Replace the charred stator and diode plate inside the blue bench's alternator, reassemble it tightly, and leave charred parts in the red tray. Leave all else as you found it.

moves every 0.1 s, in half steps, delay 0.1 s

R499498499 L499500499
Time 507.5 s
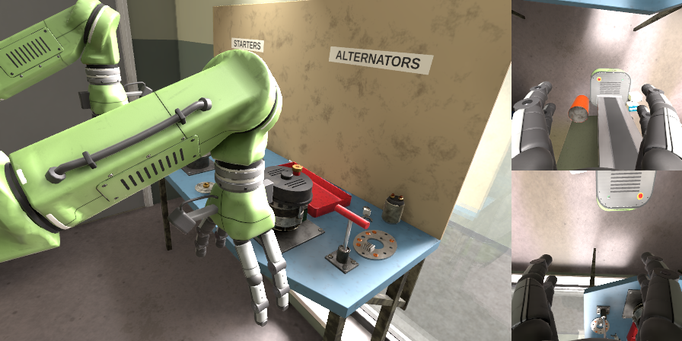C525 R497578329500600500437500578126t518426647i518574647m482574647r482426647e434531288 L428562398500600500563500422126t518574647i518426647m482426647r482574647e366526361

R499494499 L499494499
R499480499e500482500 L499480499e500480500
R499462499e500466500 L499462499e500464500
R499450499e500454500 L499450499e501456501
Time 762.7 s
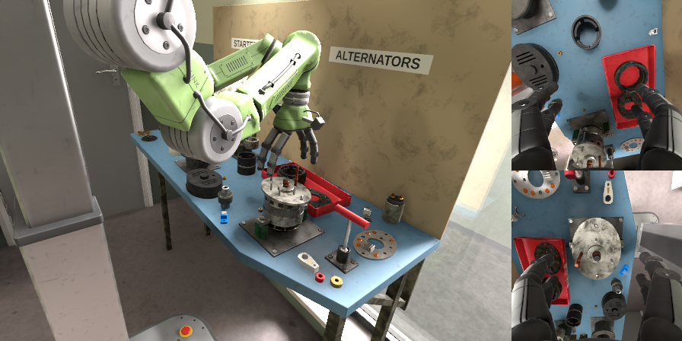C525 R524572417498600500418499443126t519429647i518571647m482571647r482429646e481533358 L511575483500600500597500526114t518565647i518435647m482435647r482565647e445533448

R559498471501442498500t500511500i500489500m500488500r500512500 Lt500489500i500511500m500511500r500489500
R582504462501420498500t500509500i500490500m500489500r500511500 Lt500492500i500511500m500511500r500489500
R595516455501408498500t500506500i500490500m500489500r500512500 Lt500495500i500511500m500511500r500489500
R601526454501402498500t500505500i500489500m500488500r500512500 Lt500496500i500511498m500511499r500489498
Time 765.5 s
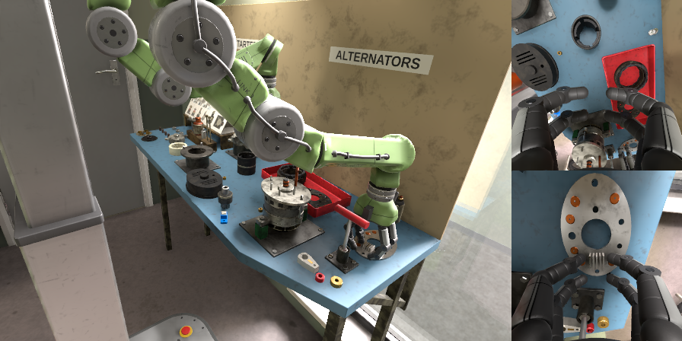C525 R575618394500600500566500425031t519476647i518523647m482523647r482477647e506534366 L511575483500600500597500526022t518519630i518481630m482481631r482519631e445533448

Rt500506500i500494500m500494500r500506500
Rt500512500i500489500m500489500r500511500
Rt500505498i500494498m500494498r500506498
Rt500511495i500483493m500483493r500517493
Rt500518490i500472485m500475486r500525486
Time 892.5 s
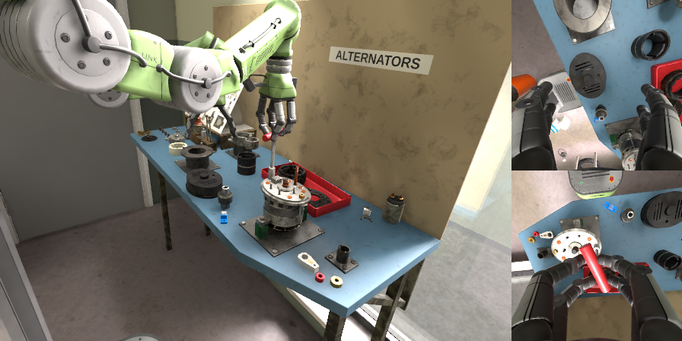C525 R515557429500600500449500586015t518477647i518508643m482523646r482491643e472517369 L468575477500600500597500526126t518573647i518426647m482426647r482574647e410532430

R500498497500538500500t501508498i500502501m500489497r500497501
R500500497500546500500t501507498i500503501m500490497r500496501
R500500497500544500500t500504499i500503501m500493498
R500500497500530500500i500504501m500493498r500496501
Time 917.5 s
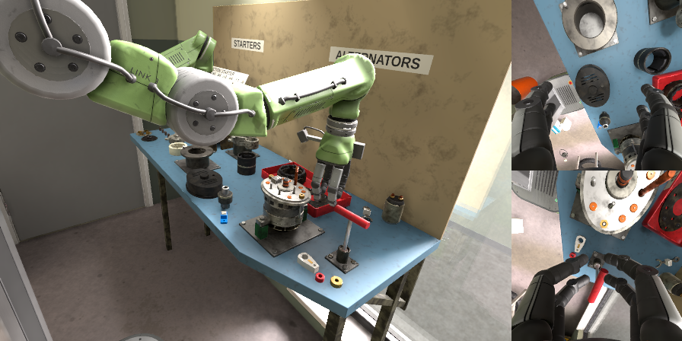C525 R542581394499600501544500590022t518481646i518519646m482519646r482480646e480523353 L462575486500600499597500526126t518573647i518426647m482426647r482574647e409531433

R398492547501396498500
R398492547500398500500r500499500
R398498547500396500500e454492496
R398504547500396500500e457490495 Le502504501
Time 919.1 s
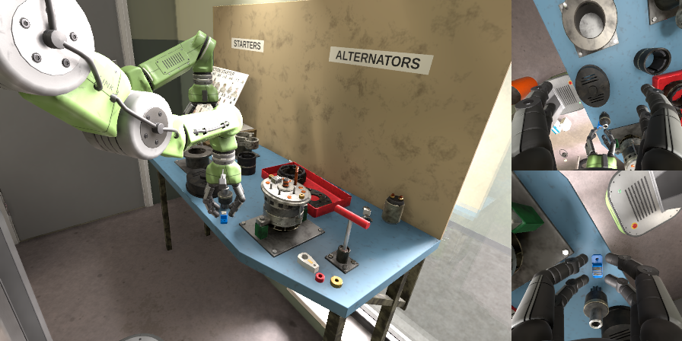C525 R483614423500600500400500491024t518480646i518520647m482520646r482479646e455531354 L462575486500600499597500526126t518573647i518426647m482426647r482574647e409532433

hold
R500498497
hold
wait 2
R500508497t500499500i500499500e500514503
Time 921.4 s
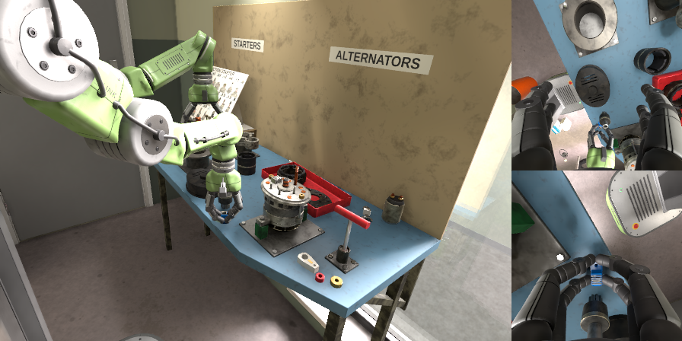C525 R483618423500600500400500491000t519493644i518505643m482514646r482485646e455534354 L462575486500600499597500526126t518573647i518426647m482426646r482574647e409533433

Rt500497502i500504502m500496499r500505499
Rt500496501i500506502m500497499r500504499
Ri500505502m500496499
Rt500500499i500500499m500493497r500508497
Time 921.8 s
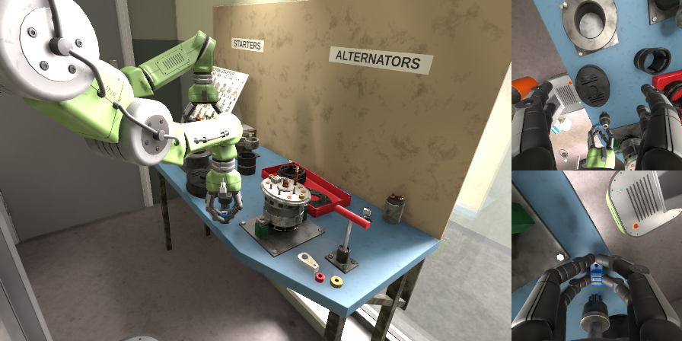C525 R483618423500600500400500491000t519491645i518507644m482514646r482484646e455534354 L462575486500600499597500526126t518573647i518426647m482426647r482574647e409533433

Rt500507497i500490496m500485494r500515494
Rt500510496i500485493m500480491r500520491
Ri500488495r500519492
Rt500504499i500494498m500485494r500515494
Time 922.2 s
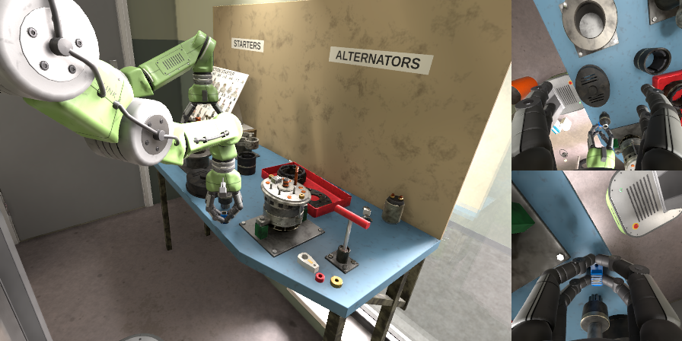C525 R483618423500600500400500491000t519493644i518505643m482514646r482485646e455534354 L462575486500600499597500526126t518573647i518426647m482426646r482574647e409533433

Rt500496502i500505502m500495499r500505499
Ri500506502m500496499r500504499
Rr500504499
Rt500503498i500496498m500489495r500511495
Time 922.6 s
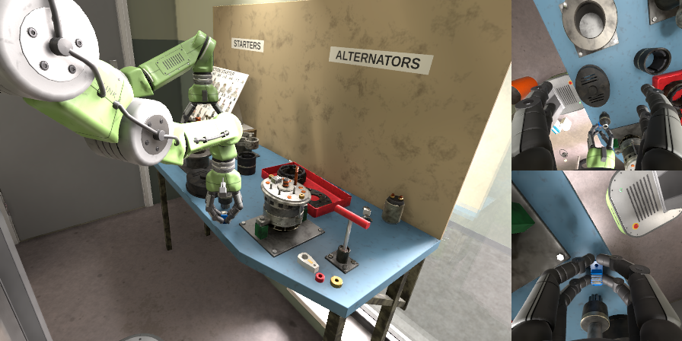C525 R483618423500600500400500491003t519490645i518508644m482515647r482484646e455534354 L462575486500600499597500526126t518573647i518426647m482426646r482574647e409533433

Rt500509496i500488494m500481492r500518492
Rt500510495i500486493m500480491r500520491
Rt500507497i500489495r500519492
Rt499500500i500499500m500490496r500510497
Rt500495502i500506503m500496499r500504499
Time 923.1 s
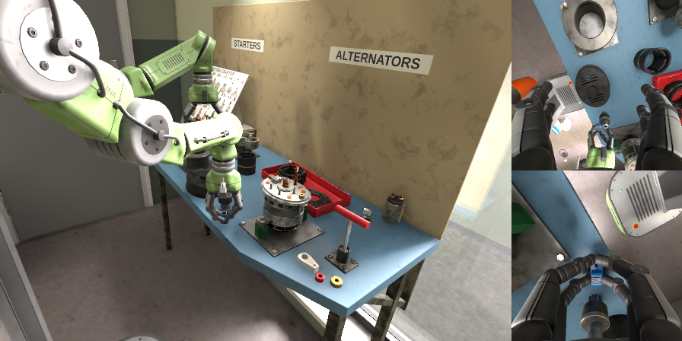C525 R483618423500600500400500491000t519493643i518505642m482514646r482485646e455534354 L462575486500600499597500526126t518573647i518426647m482426647r482574647e409533433

Rr500504499
Rt500497501
Rt500504499i500495498m500489496r500511496
Rt500510496i500487494m500481492r500518492
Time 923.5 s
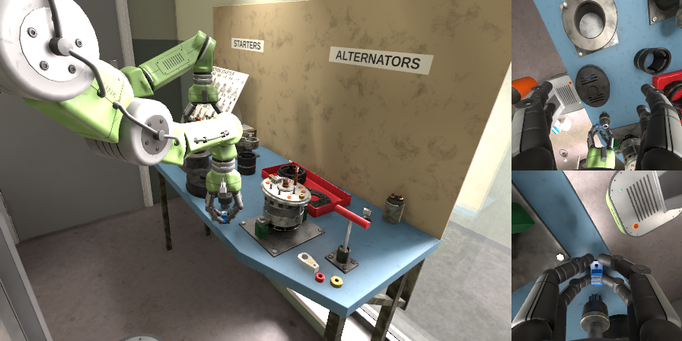C525 R483618423500600500400500491005t519489645i518510645m482515647r482484646e455534354 L462575486500600499597500526126t518573647i518426647m482426647r482574647e409533433

Ri500486493m500480491r500520492
Rt500507497r500519492
Rt500500499i500499500m500490496r500510497
Rt500495501i500506502m500496498r500504499
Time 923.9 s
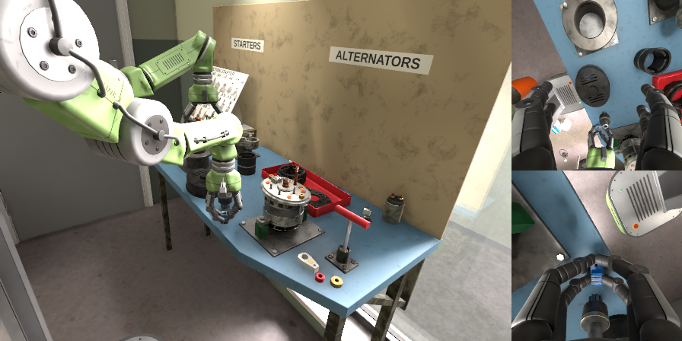C525 R483618423500600500400500491000t519493644i518505643m482514646r482485646e455534354 L462575486500600499597500526126t518573647i518426647m482426647r482574647e409533433

hold
Rt500497501
Rt500504499i500495498m500488496r500511496
Rt500510496i500487494m500481492r500518492
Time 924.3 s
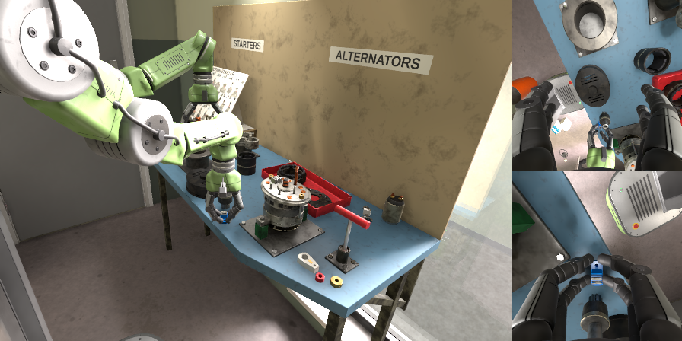C525 R483618423500600500400500491005t519488645i518509644m482515646r482485647e455534354 L462575486500600499597500526126t518573647i518426647m482426646r482574647e409533433

Ri500486493m500480491r500519491
Rt500507497i500489495
Rt499500500i500499500m500490496r500510496
Rt500496502i500506503m500496499r500504499
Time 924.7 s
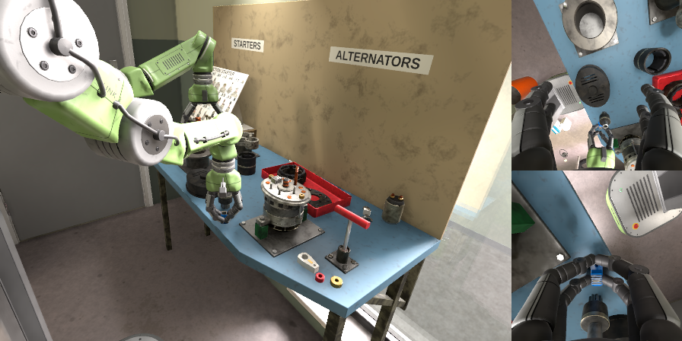C525 R483618423500600500400500491000t519493644i518504642m482514646r482485646e455534354 L462575486500600499597500526126t518573647i518426647m482426646r482574647e409533433

Rt500496502
Rr500504499
Rt500503499i500495498m500489496r500511496
Rt500509496i500487494m500482492r500519492
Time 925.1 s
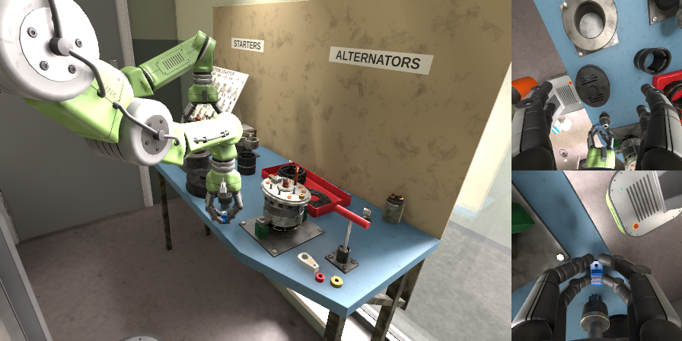C525 R483618423500600500400500491005t518489646i518510645m482515647r482484646e455534354 L462575486500600499597500526126t518573647i518426647m482426646r482574647e409533433

Rt500510495i500485493m500480491r500520491
Rm500481491
Rt500500499i500500499m500490496r500510496
R498498499t500495502i500506502m500496499r500503499
R498490499
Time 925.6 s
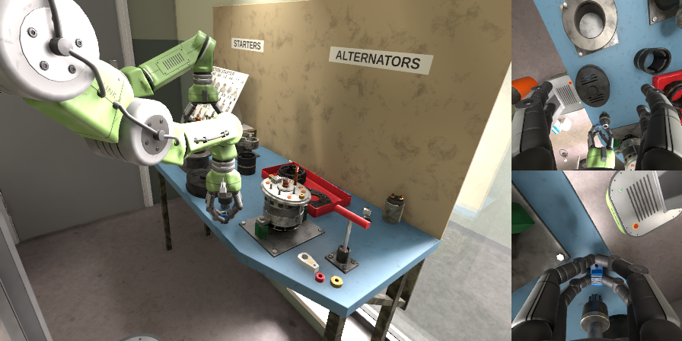C525 R483618423500600500400500491000t518492644i518505643m482514646r482485646e455534354 L462575486500600499597500526126t518573647i518426647m482426646r482574647e409533433

R498476499t500497501r500504499
R500458497t500504498i500496498m500489495r500511496
R500440497t500510495i500487494m500482491r500519492
R500418497t500510495i500486493m500480491r500520491
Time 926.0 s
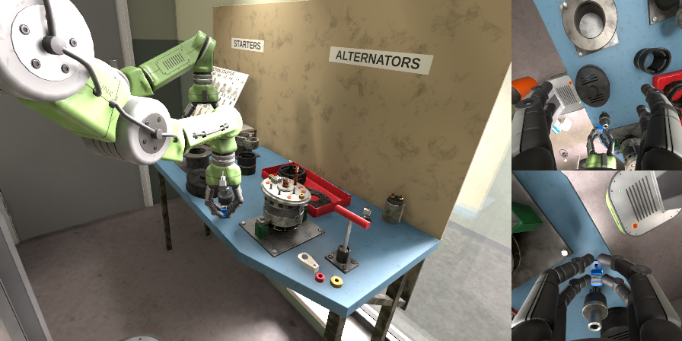C525 R483612423500600500400500491001t518491644i518507644m482514646r482484646e455533353 L462575486500600499597500526126t518573647i518426647m482426646r482574647e409533433

R504402498498498499500t500507497i500489495
R523402491498490499500t500500501i500499500m500490496r500510496
R545410480499480502500t500495502i500506503m500497499r500504499
R568424471499472502500
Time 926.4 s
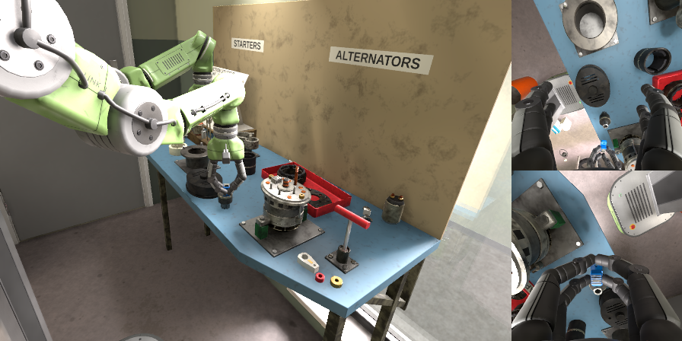C525 R486593422501600500401501486000t518492644i518505643m482514646r482485646e454528351 L461575486500600499597500526126t518573647i518426647m482426647r482574647e409533433

R582436467497466500500t500497501m500496499
R589446462498462499500t500504499i500495498m500489496r500511496
R592452462498460499500t500510496i500487493m500482492r500519492e530464507 Le502502501
R589468462498462499500t500511496i500485493m500481492r500520492
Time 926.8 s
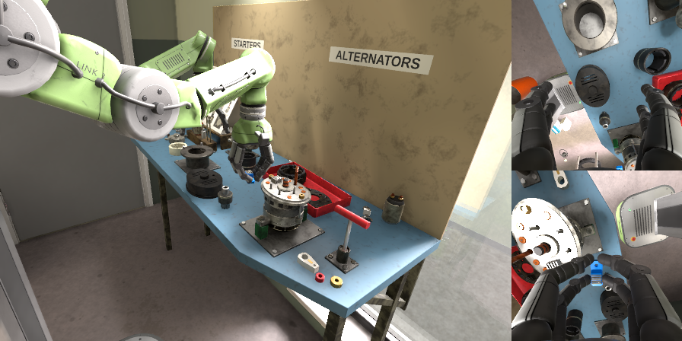C525 R503580415500600500407500462001t518491645i518507644m482514646r482484646e459523351 L462575486500600499597500526126t518573647i518426647m482426647r482574647e409533433

R582484464498466499500i500489495m500481492r500519492
R557504475500476500500t500499500i500499500m500490496r500510496
R530516486500486500500t500495501i500506502m500496499r500503499
R511516493
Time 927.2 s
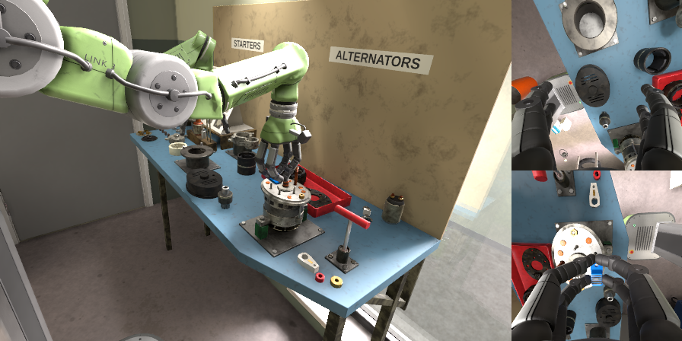C525 R518578409499600500417500444000t518492644i518505643m482514646r482485646e465518353 L462575486500600499597500526126t518573647i518426647m482426646r482574647e409533433

Rr500504499
Rt500504499i500495498m500489496r500512496
Rt500510496i500487494m500482492r500519492
Ri500486493m500481491r500520491
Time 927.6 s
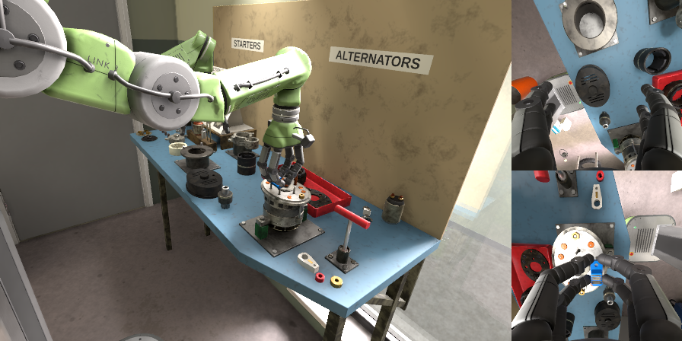C525 R519580409500600500418500443001t518491644i518507644m482514646r482485646e466519353 L462575486500600499597500526126t518573647i518426647m482426646r482574647e409533433

Rt500507497i500489496
Rt500501499i500498499m500488495r500512495
Rt500495502i500506503m500496499r500503499
Ri500506502
Rt500497501r500504499
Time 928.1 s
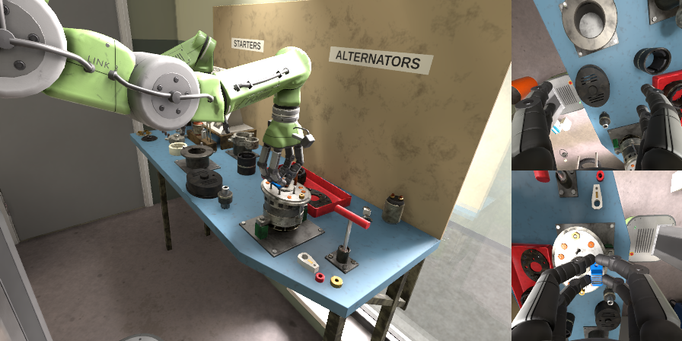C525 R519580409500600500418500443000t518490645i518507644m482514646r482484646e466519353 L462575486500600499597500526126t518573647i518426647m482426646r482574647e409533433

Rt500503498i500496498m500490496r500511496
Rt500509496i500488494m500482492r500518492
Rt500510495i500486493m500480491r500520491
Rt500508497i500489495r500519492
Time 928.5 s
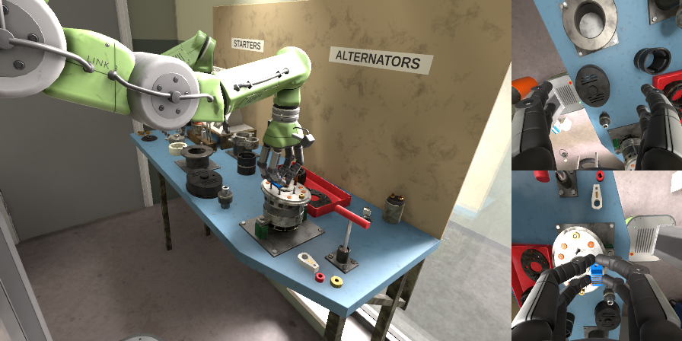C525 R519580409500600500418500443000t518492643i518505642m482514646r482485646e466519353 L462575486500600499597500526126t518573647i518426647m482426647r482574647e409533433

Rt500500501i500499500m500490496r500510496
Rt500496502i500506503m500496499r500504499
Rt500496502
Rt500497501m500496499r500504499
R498502496t500504498i500494497m500488495r500512495
R498506496500500497500t500510496i500486494m500481492r500519492
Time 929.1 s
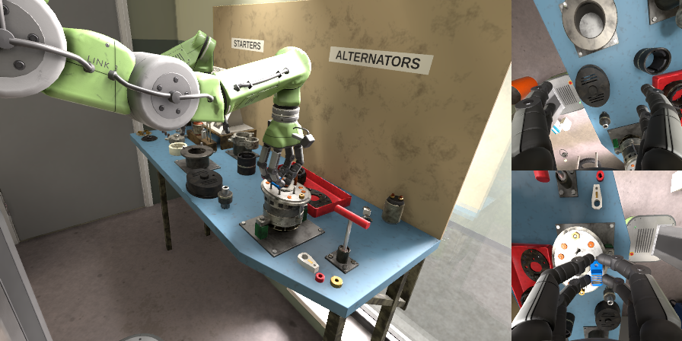C525 R519580409500600500418500443005t518489645i518509645m482515646r482484646e466519353 L462575486500600499597500526126t518573647i518426647m482426646r482574647e409533433

R497512497500500494500t500510495i500485493m500480491r500520491
R497514497502500494500t500506498i500491496m500483493r500517493
R495514496504500493500t500498501i500503501m500493498r500507498
R494512495509500486500t500495502i500506502m500496499r500504499
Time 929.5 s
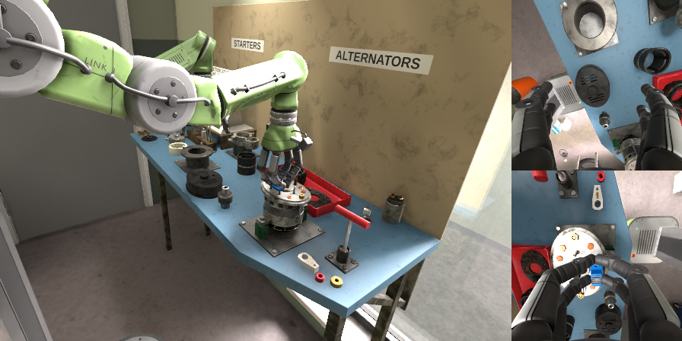C525 R519582409503600500418502443000t518493644i518504643m482514646r482485646e464520352 L462575486500600499597500526126t518573647i518426647m482426647r482574647e409533433

R494508495513500482500t500496501r500504499
R494506495515500482500t500498500i500502501m500494498r500506498
R495504496513500485500t500506498i500493497m500487495r500513495
R497508497508500491500t500511495i500486493m500480491r500520491
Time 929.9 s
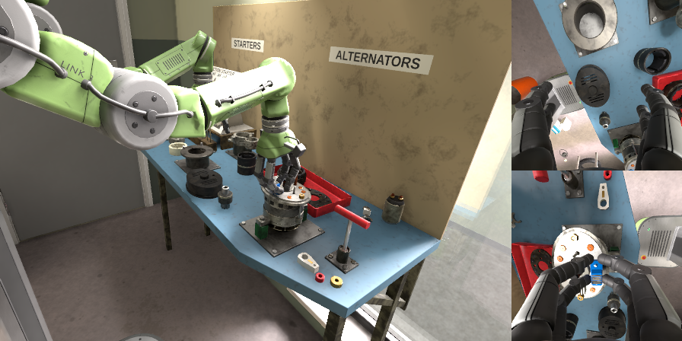C525 R518584408514599508419516443005t518489645i518509645m482515647r482484646e458524346 L462575486500600499597500526126t518573647i518426647m482426647r482574647e409533433

R498510499t500510496i500486494
Rt500505498i500492497m500483493r500517493
Rt500497501i500503501m500494498r500507498
Rt500495501i500506502m500497499r500504499
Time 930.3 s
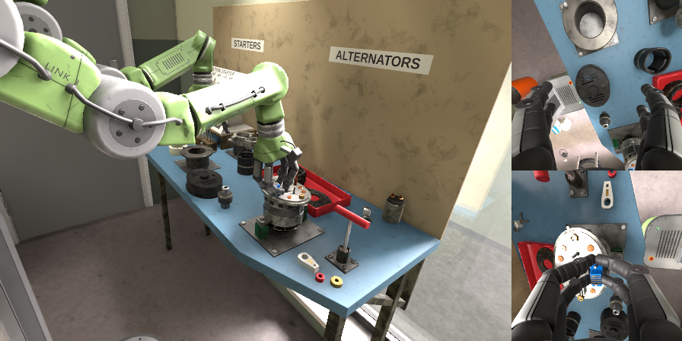C525 R518585408518598511420521444000t518493644i518504643m482513645r482485646e456525343 L462575486500600499597500526126t518573647i518426647m482426647r482574647e409533433

Rt500496501
Rt500499500i500501500m500495498r500508497
Rt500506498i500492497m500488496r500516494
Rt500510496i500486494m500482493r500521491
